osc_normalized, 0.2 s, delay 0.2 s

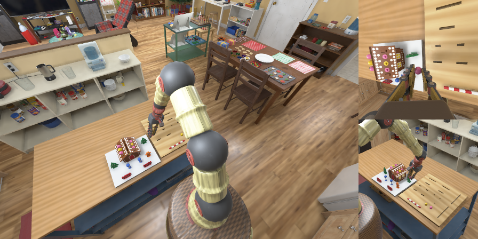R 595 -11 1005, 2 36 -93, -6 -93 -36, 19. Base. Camera 41 146 1850, 50 -36 -78, -58 -81 0

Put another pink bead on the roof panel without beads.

[0.089, 0.244, 0.031, 0.131, -0.012, 0.002, 1.00, 0.000, 0.000, 0.000]
